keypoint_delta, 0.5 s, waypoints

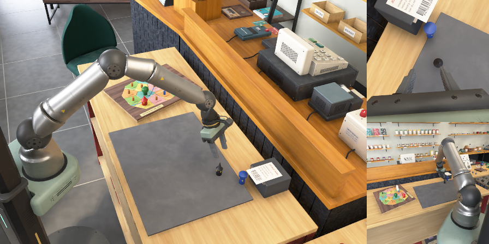R 158 1029 1036, 30 93 -22, -59 0 -81, 52. Base. Camera 1134, 1 65 76, 100 -1 0

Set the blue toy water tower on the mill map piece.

R544518424511492525545492507 B500500500
